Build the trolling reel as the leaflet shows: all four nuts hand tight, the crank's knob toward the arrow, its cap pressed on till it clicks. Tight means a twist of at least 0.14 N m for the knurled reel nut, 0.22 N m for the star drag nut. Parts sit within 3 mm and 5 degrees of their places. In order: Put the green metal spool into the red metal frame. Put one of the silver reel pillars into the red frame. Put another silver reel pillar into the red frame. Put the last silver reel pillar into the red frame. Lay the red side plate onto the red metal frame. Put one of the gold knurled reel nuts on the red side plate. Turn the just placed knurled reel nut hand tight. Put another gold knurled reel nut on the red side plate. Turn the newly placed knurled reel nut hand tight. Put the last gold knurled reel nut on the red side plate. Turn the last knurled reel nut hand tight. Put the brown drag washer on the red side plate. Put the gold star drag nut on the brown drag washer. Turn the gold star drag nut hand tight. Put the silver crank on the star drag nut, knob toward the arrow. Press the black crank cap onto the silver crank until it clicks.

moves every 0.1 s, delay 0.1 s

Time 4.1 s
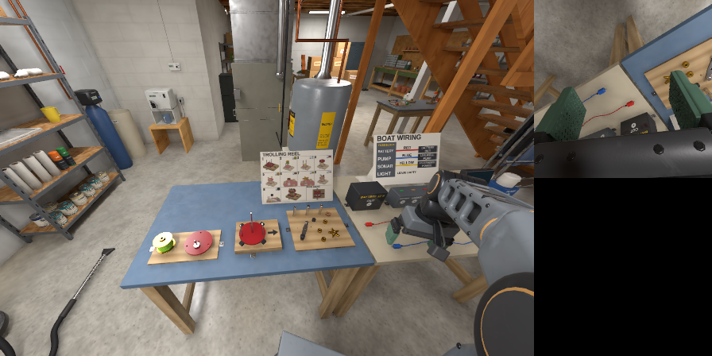C536 R595609321500600500405500533094e550541253 E518537

hold
B500500503
B500500509
B500500520
B500500530
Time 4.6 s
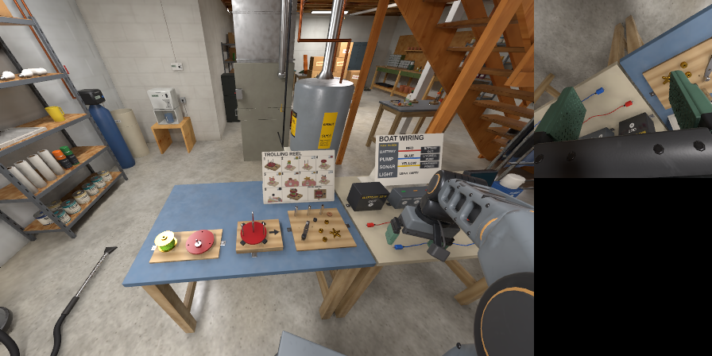C536 R595609321500600500405499533094e550541253 E518537

R499500500 B500500539
B500500546
B500500554
B500500561
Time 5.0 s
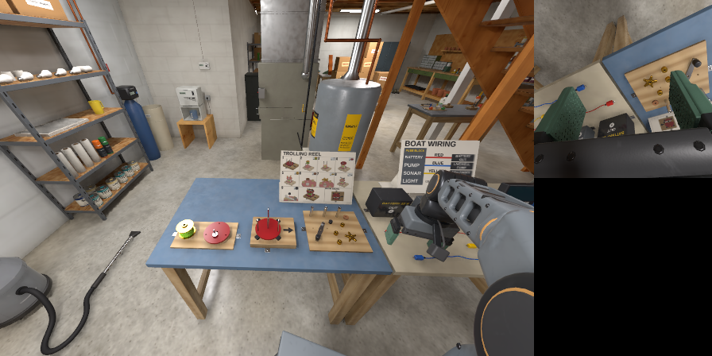C536 R595609321500600500405500533094e550541252 E518537

R500500501 B500500568
B500500572
R499500500 B500500576
B500500579
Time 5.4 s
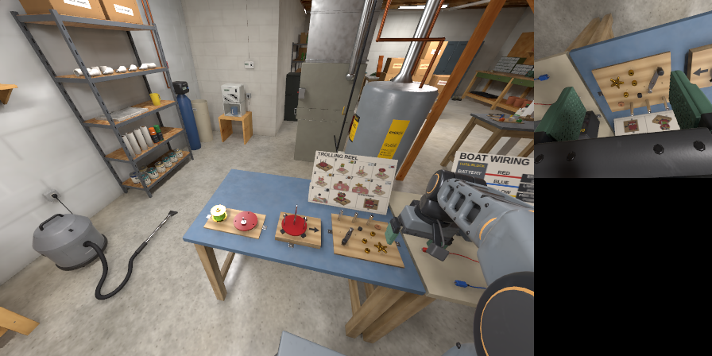C536 R595609321499600500405500533094e550541253 E518537

B500500581
B500500581
B500500580
B500500578
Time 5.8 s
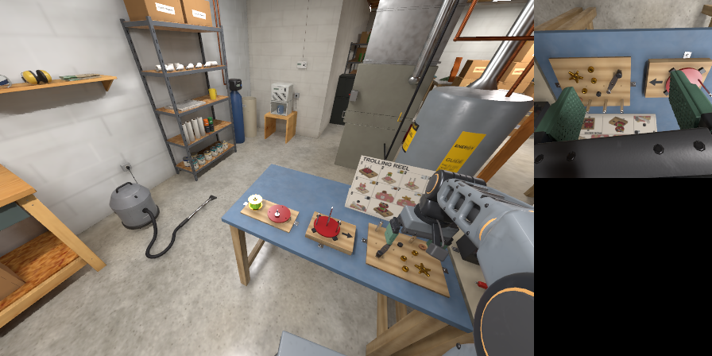C536 R595609321500600500405500533094e550541253 E518537

B500500576
B500500571
B500500565
B500500559
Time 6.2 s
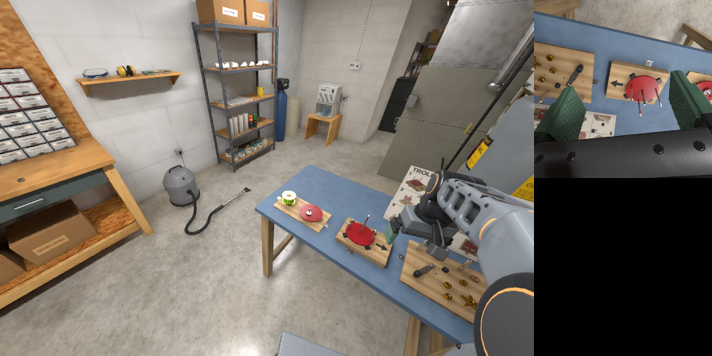C536 R595609321500600500405500533094e550541252 E518537

R501500500 B500500553
B500500545
B500500536
B500500526
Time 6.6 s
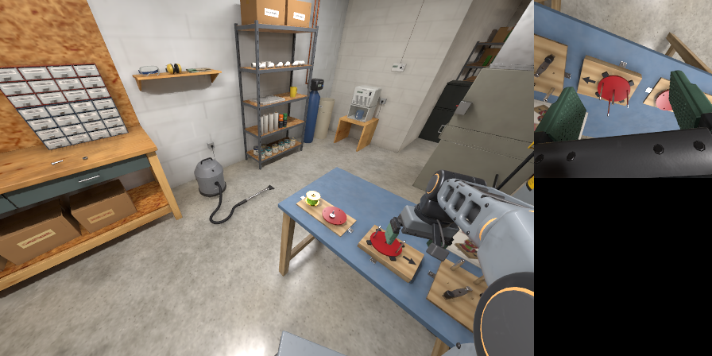C536 R595609321500600500405500533094e550541253 E518537

B500500517
R501500499
B505500496
B517500482
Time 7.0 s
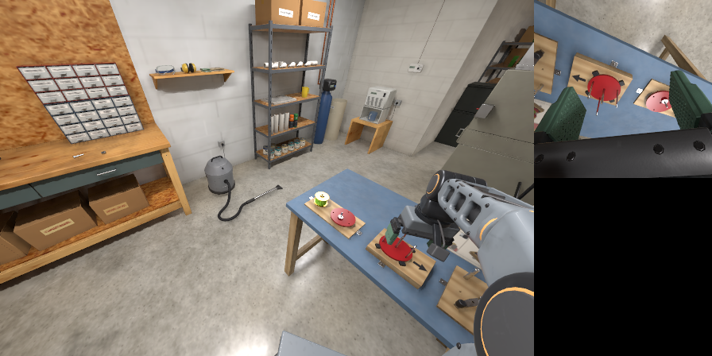C536 R595609321500600500405500533094e550541253 E518537

B531499467
R502501503 B542498453
B551497445
B558497440
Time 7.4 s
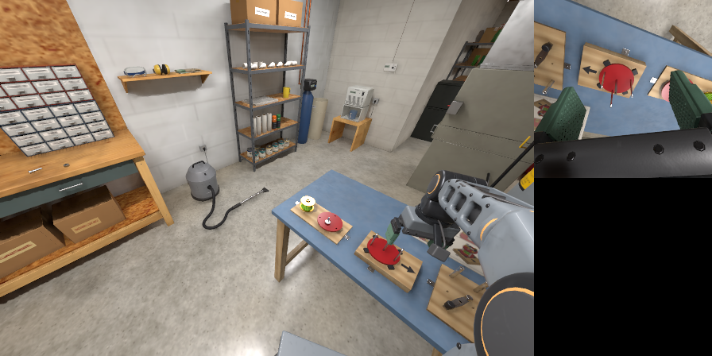C536 R596609321500600500405500533094e550541253 E518537

R501501501 B560497438
B559496438
B555497442
B548498452
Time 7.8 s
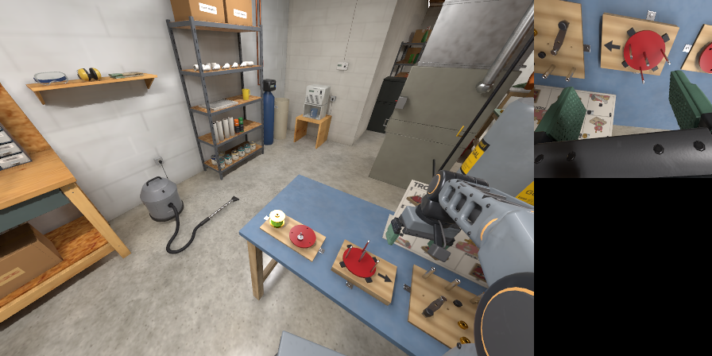C536 R595609320500600500405500533094e550541252 E518537

B537498464
B524499475
R499499499 B511499491
hold
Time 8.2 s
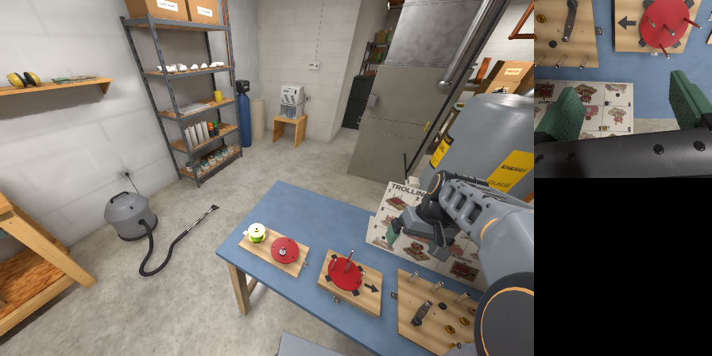C536 R595610320499600500405499533094e550541252 E518537

hold
hold
hold
B500500500 E493503
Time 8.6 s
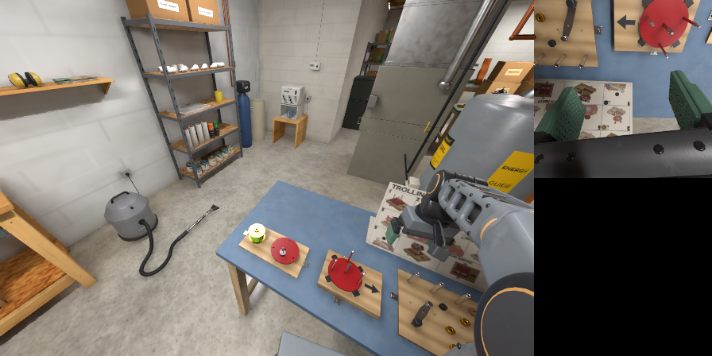C536 R595609321500600500405500533094e550541252 E518537

E471513
E439528
E407543
E386553
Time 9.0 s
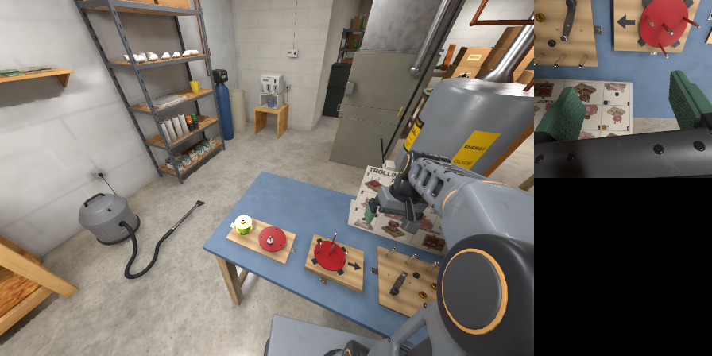C542 R574607341500600500401500512094e544539265 E506542

E382555
E396549
E426534
hold
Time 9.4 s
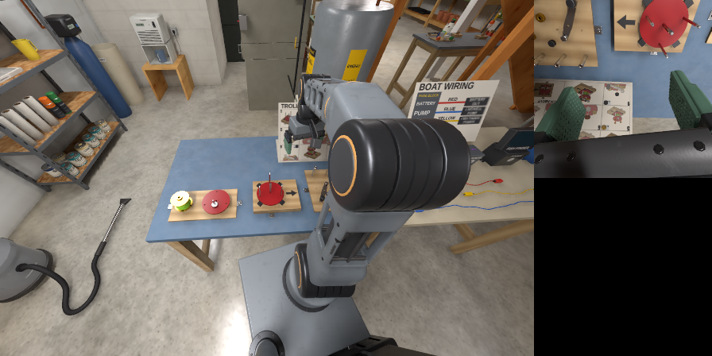C554 R516603367500600500406500466094e523535286 E479554

hold
hold
hold
hold
hold
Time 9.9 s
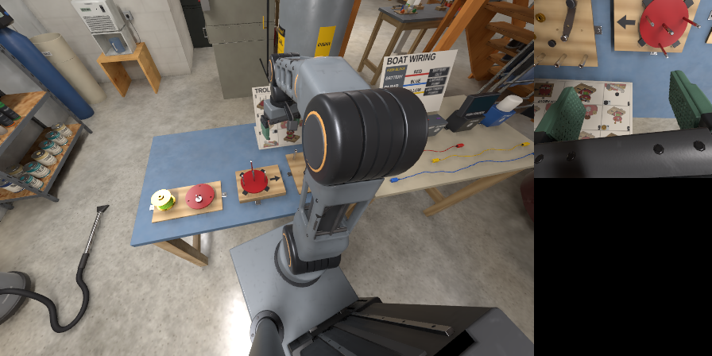C556 R508603369500600500408500461094e520534288 E476556

hold
R491503498500502500500
R480507495500504500500
R465513491500507500500
R453518487500510500500
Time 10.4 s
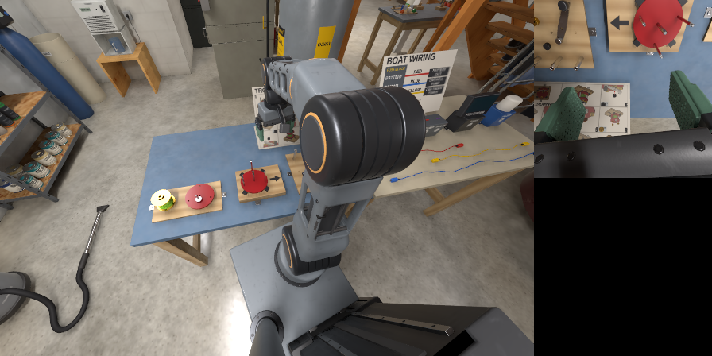C556 R499606367500600500406500467094e519534288 E476556

R446521485500512500500
R443521485500513501500
R442522485500513501500
R442522484500513501460
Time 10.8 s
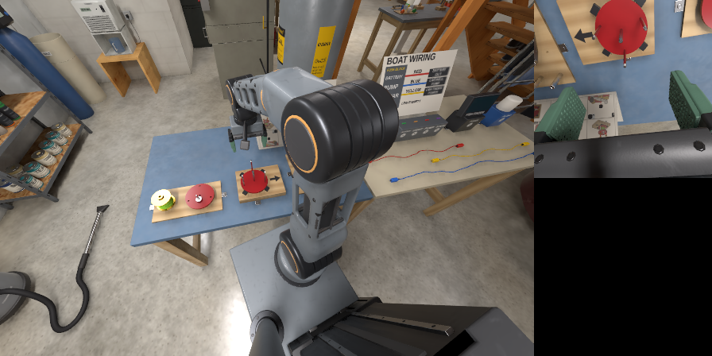C556 R475615361500600500401500485094e513535292 E476556

R442521484500512501460
R442521485500512501460
R442522485500513501500
R442522485500513501500
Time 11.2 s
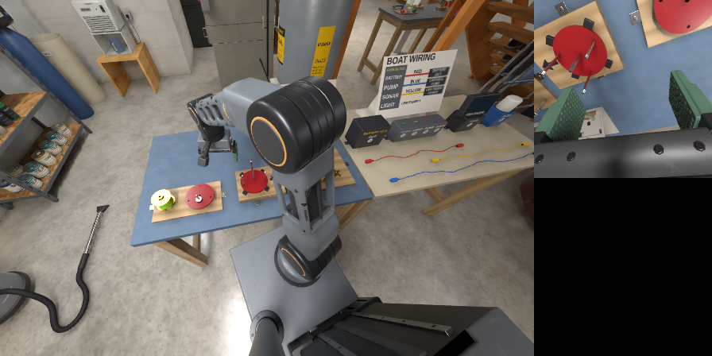C556 R450625354500600500400500504087e502539299 E476556

R442522485500512501460
R442522485500512501468
R442522485500513501500
R443522485500513501500
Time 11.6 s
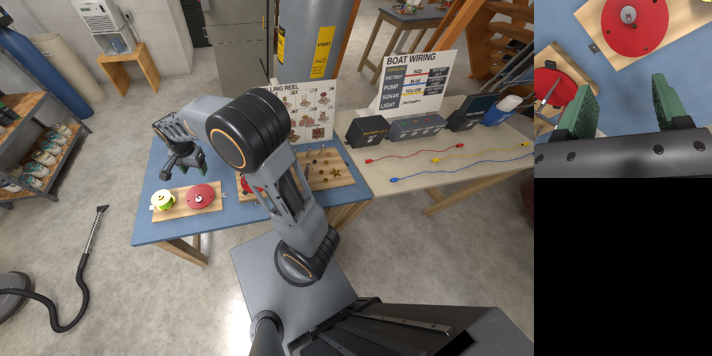C556 R425634348500600500403500523051e486547304 E476556

R443522485500513500500
R442522485500513500500
R443522485500512501500
R447520486501511501500
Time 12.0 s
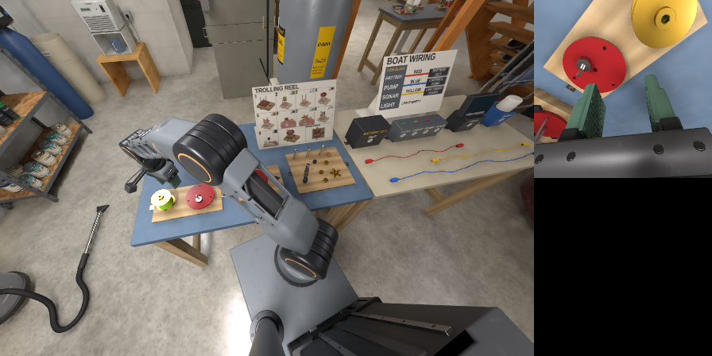C556 R400644342501600499409501541046e468562306 E476556

R460515490501509501500
R475510494500506501500
R488505497
hold
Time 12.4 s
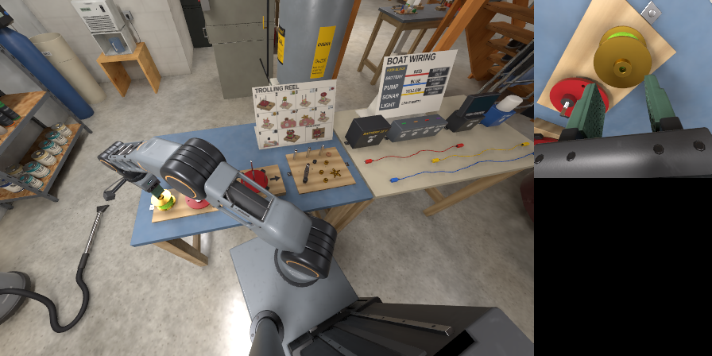C556 R387649338501600500413501549046e460572306 E476556

hold
hold
hold
R501505500
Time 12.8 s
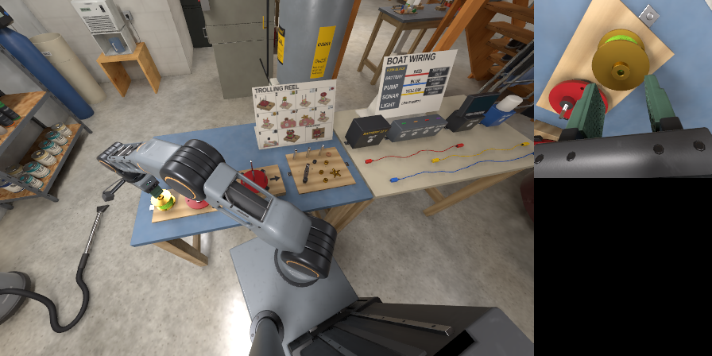C556 R387649339500600500413500549046e460572306 E476556

R501512500500500501500
R502520499
R502524499
R501520499
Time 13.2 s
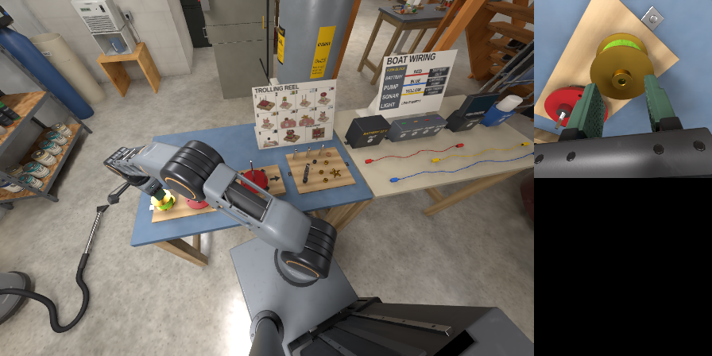C556 R388656338499600500413500549046e459574306 E476556

R501515500
R501508500
hold
hold
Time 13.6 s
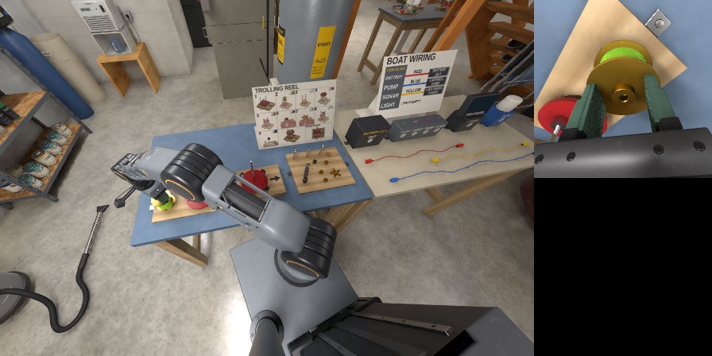C556 R388660338500600500413500549046e458576307 E476556

R500499500500500500460
R500500500500500500460
R500500500500500500460
hold
R500500500500500500460
R500500500500500500467
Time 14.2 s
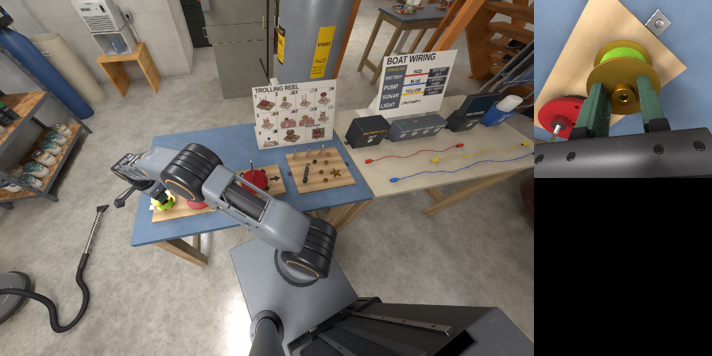C556 R388660338500600500413500549028e458576307 E476556

hold
hold
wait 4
R500491500
R500481500
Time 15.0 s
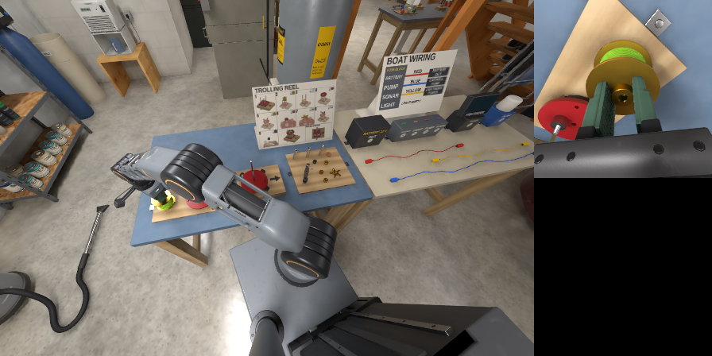C556 R388660338500600500413500549023e458575306 E476556

R501471501
R505467502
R523469506
R544475511
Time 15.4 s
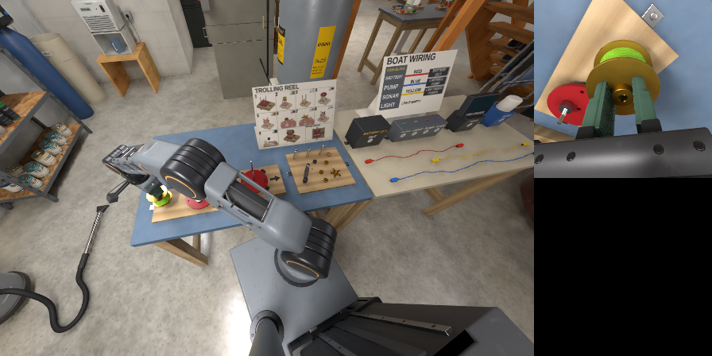C556 R390648339499600500413499549023e464567305 E476556

R556479514
R559482515
R559484515
R560484515
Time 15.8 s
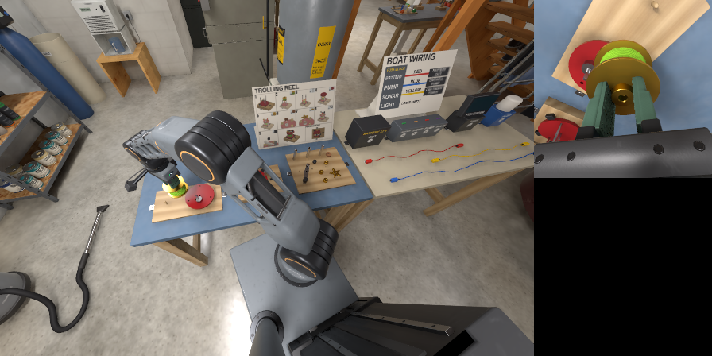C556 R414640344499600500413499549023e481551304 E476556

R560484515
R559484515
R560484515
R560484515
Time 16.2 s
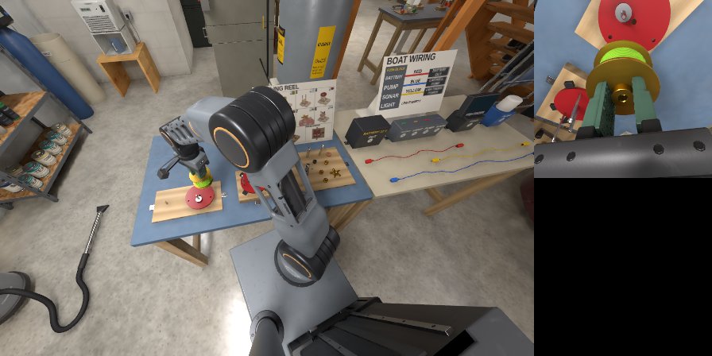C556 R440633350499600500413499549023e497541301 E476556

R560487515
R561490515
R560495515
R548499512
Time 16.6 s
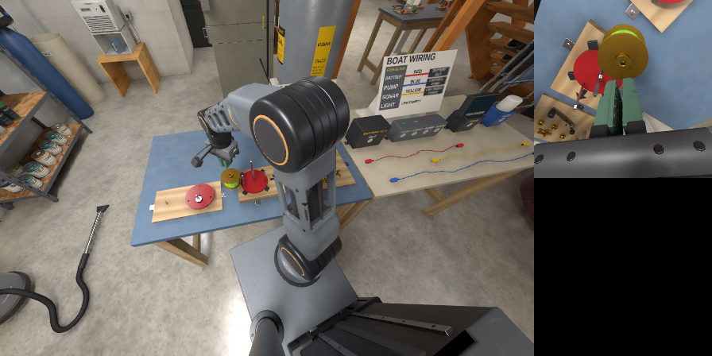C556 R466628356498600500413499549000e510536295 E476556

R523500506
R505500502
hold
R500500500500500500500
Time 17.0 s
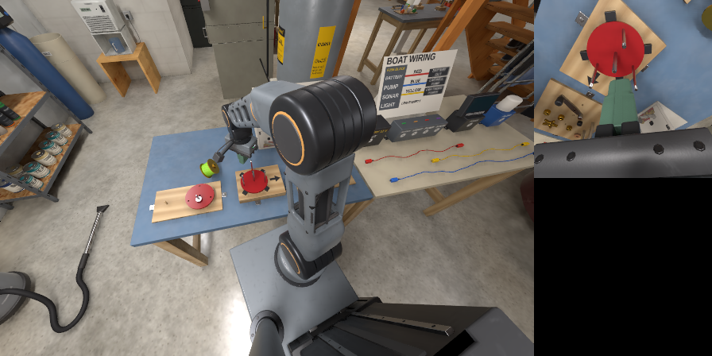C556 R476628359499600500413499549000e512536295 E476556

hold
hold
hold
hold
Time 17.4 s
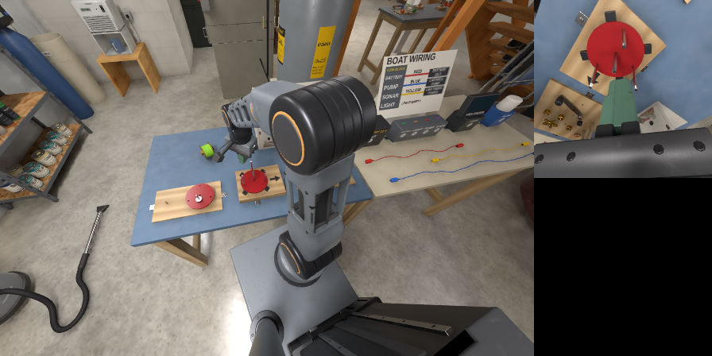C556 R476628359499600500413499549000e512536295 E476556

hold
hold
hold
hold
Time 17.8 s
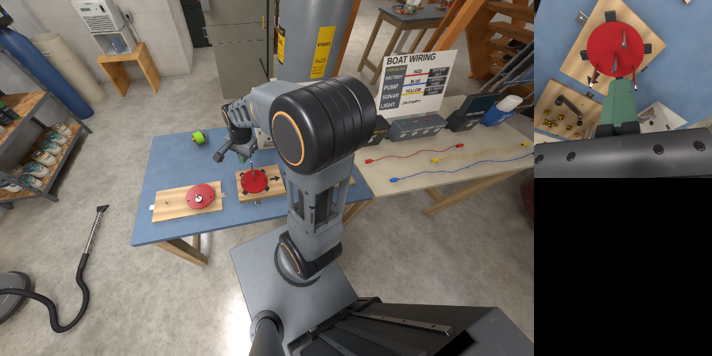C556 R476628359499600500413499549000e512536295 E476556

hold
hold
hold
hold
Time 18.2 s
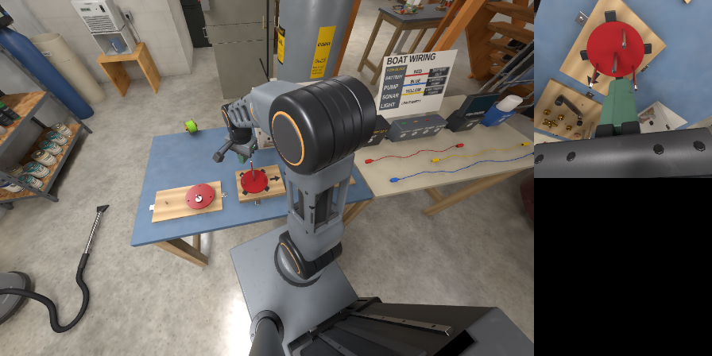C556 R476628359499600500413499549000e512536295 E476556

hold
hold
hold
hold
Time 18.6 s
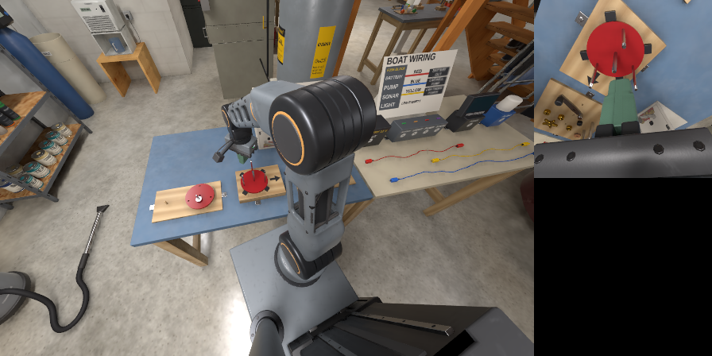C556 R476628359499600500413499549000e512536295 E476556

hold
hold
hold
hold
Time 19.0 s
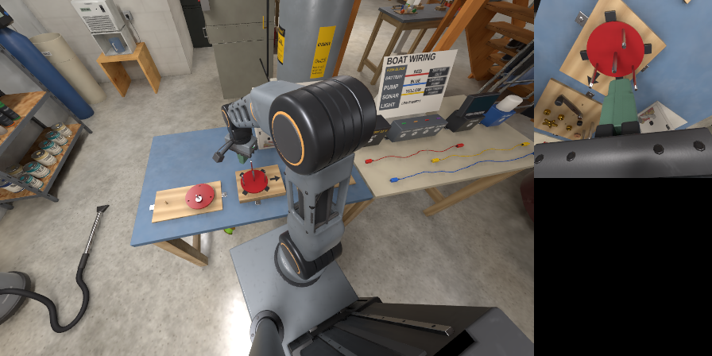C556 R476628359499600500413499549000e512536295 E476556

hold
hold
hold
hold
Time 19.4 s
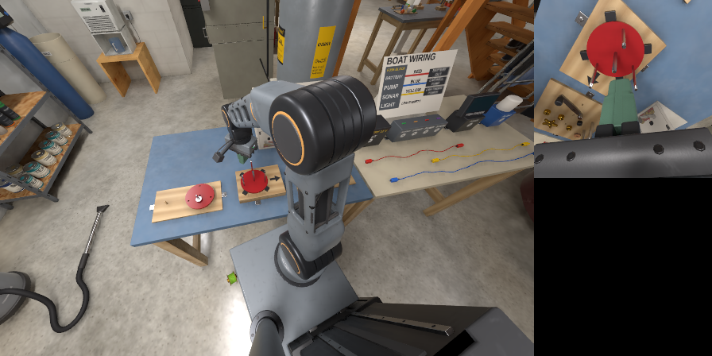C556 R476628359499600500413499549000e512536295 E476556

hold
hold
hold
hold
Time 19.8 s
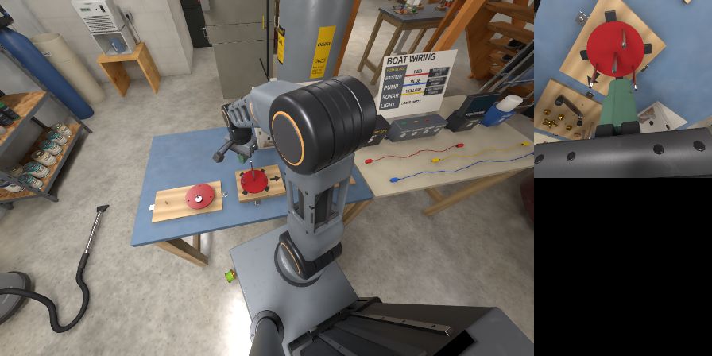C556 R476628359499600500413499549000e512536295 E476556

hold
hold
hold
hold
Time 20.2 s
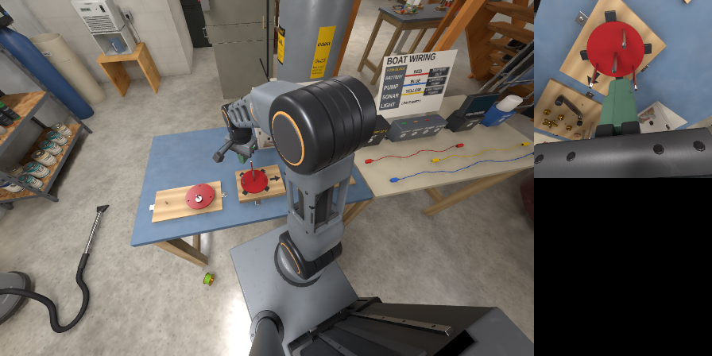C556 R476628359499600500413499549000e512536295 E476556

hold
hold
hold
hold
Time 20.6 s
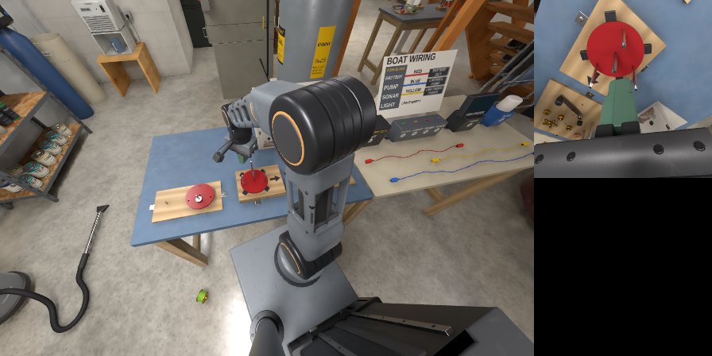C556 R476628359499600500413499549000e512536295 E476556

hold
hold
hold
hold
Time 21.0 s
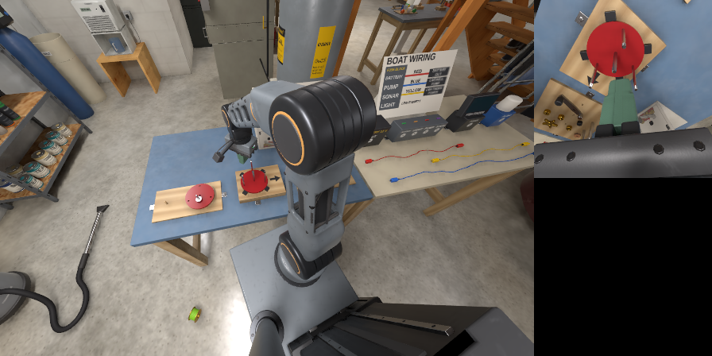C556 R476628359499600500413499549000e512536295 E476556

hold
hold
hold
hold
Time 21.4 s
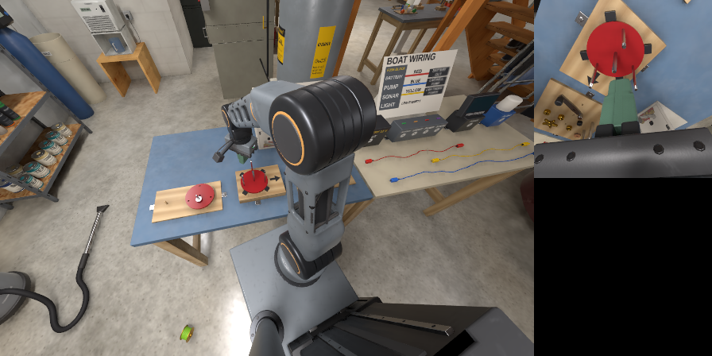C556 R476628359499600500413499549000e512536295 E476556

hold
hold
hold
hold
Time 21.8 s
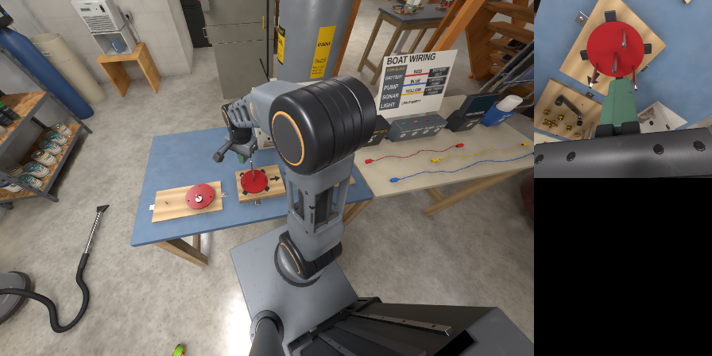C556 R476628359499600500413499549000e512536295 E476556

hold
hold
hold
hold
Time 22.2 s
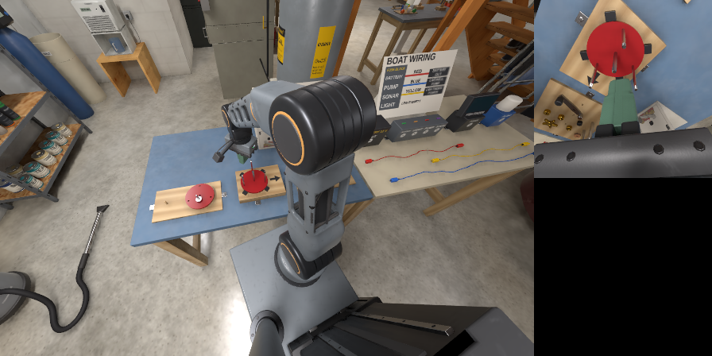C556 R476628359499600500413499549000e512536295 E476556

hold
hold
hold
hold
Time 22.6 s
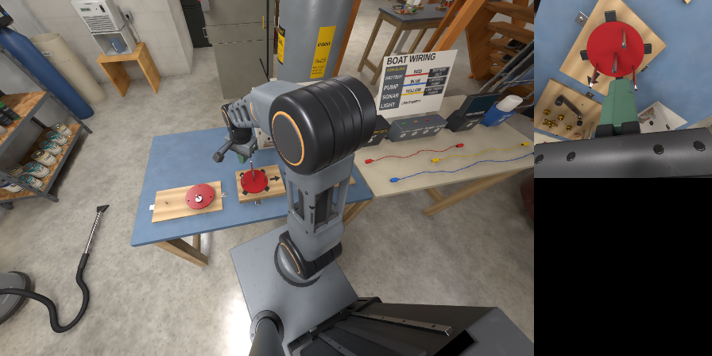C556 R476628359499600500413499549000e512536295 E476556

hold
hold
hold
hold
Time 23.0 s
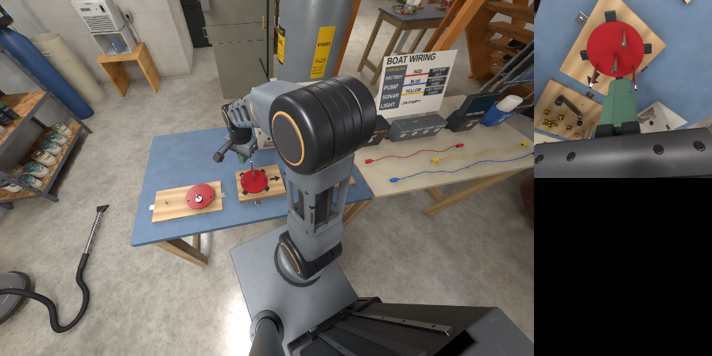C556 R476628359499600500413499549000e512536295 E476556

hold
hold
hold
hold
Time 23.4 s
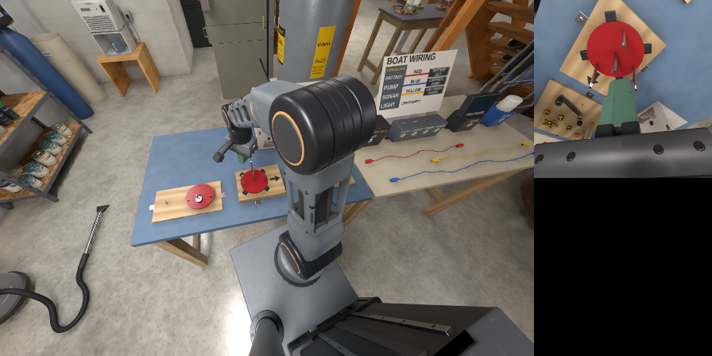C556 R476628359499600500413499549000e512536295 E476556

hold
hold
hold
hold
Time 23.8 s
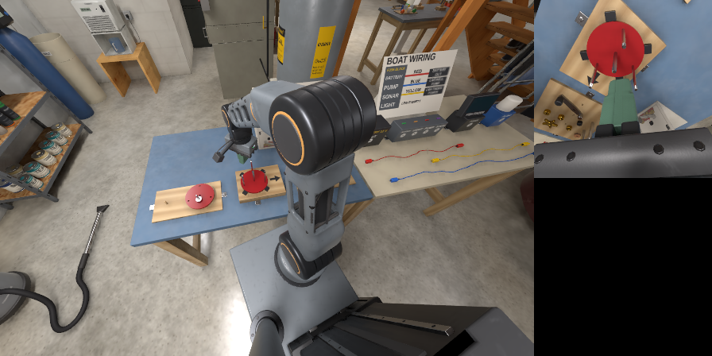C556 R476628359499600500413499549000e512536295 E476556

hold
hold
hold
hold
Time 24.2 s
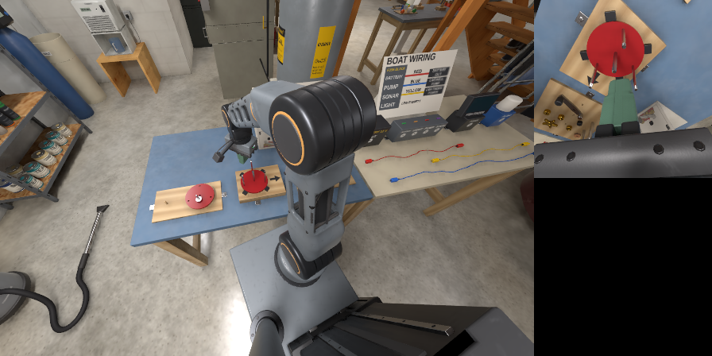C556 R476628359499600500413499549000e512536295 E476556

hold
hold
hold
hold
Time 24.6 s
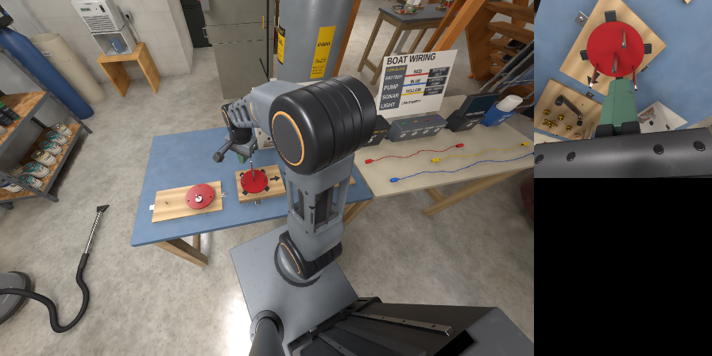C556 R476628359499600500413499549000e512536295 E476556

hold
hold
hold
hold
